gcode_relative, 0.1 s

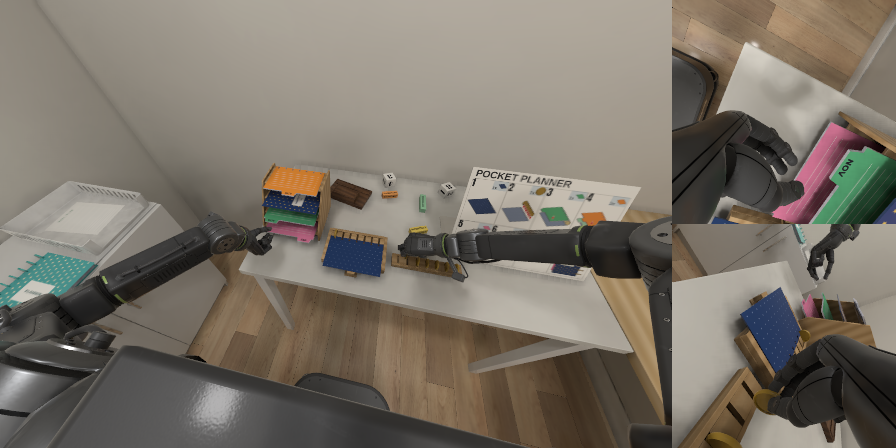R 533 -129 865, 37 12 -92, -4 99 11, 0, tips 13 34 104, 20 47 105, 5 47 105, -8 33 51, -18 33 47. L 495 308 900, 88 -32 -35, 33 -13 94, 14, tips 13 -26 104, 20 -53 105, 5 -53 105, -9 -34 55, -18 -33 50. Base. Camera 128 15 1467, 61 13 -78, 20 -98 0

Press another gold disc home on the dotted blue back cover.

T1 G91 G1 X4.7 Y23.4 Z-0.9 A0.0 B0.0 C0.0 S0.0
T2 G91 G1 X0.0 Y0.0 Z0.0 A0.0 B0.0 C0.0 S13.9
